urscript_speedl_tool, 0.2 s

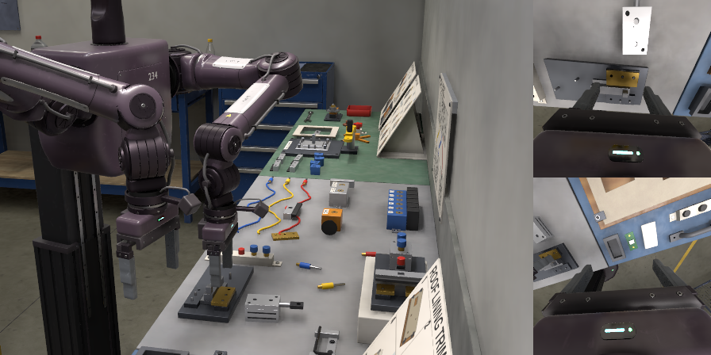R -194 483 958, 0 100 0, -43 0 -90, 110. L -98 604 1216, 0 100 0, -20 0 -98, 80. Base. Camera 694, 0 31 95, 100 1 0

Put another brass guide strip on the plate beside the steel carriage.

speedl(in_tool([0.000, 0.000, 0.000, 0.00, 0.00, 0.00]), a=5) # right
rq_move(0) # right
speedl(in_tool([0.001, 0.001, -0.040, 0.00, 0.00, 0.00]), a=5) # left
rq_move(71) # left
set_base([0.000, 0.000, 0.00])
